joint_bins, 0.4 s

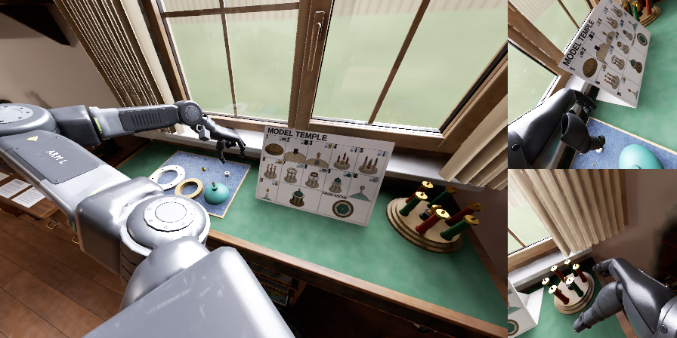R joints 70 50 -62 78 -78 41 -146, 627 -196 199, 1 80 -60, 100 -4 -4, 96, tips 15 -12 123, 21 106 124, 4 106 125, -13 107 122, -28 104 102. L joints 67 122 -74 114 114 -42 -23, 284 533 183, 1 -1 -100, -99 16 -1, 53, tips 15 -13 125, 24 -81 125, 6 -81 125, -10 -40 66, -21 -39 60. Torso joints 268. Base. Head 54 41. Camera 71 69 583, 41 61 -68, 80 -59 -5

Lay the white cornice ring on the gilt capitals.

128 128 128 128 128 128 128 255 128 128 128 128 128 128 128 128 128 128 128 128 128 128 128 131 145 93 102 132 152 133 140 128 128 128 128 128 128 128 128 128 128 128 128 128 128 128 128 128 128 128 128 128
